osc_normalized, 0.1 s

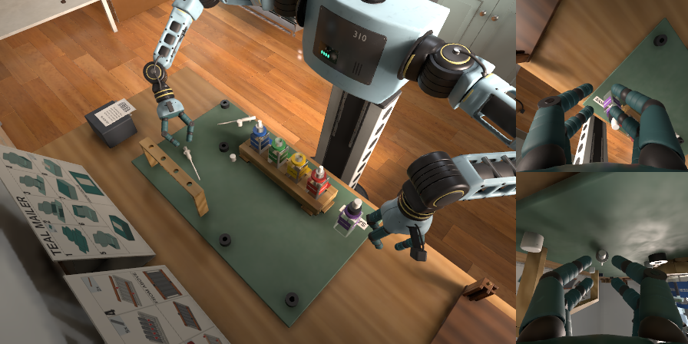R 492 -289 857, 23 72 -65, -95 30 0, 26, tips 18 -21 132, 19 21 131, -19 21 131, -19 -21 131. L 408 365 1027, -1 0 -100, 66 -76 -1, 24, tips 18 20 131, 19 -20 131, -19 -20 131, -19 20 131. Base. Camera 793 360 1659, -40 -40 -83, -71 70 1

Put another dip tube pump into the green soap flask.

[0.013, 0.018, -0.017, 0.000, 0.000, 0.000, 0.54, 0.000, 0.000, 0.000, 0.000, 0.000, 0.000, 0.000, 0.000, 0.000, 0.000, 0.000, 0.000, 0.002, 0.001, -0.001, 0.000, 0.000, 0.000, 0.58, 0.000, 0.000, 0.000, 0.000, 0.000, 0.000, 0.000, 0.000, 0.000, 0.000, 0.000, 0.000, 0.000, 0.000, 0.000]
